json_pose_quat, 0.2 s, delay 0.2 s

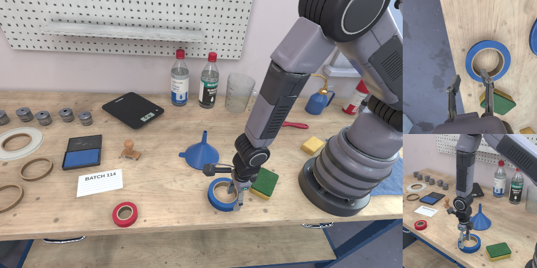R 270 235 61, 0 0 -100, 65 -76 0, 42. Camera 251 580 590, 27 -68 -68, -89 -44 9
{"arm": {"position": [0.270, 0.235, 0.061], "rotation": [0.001, 0.937, 0.348, 0.002], "gripper": 0.042}}

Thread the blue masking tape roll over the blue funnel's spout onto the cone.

{"arm": {"position": [0.270, 0.236, 0.059], "rotation": [0.001, 0.938, 0.348, 0.002]}}
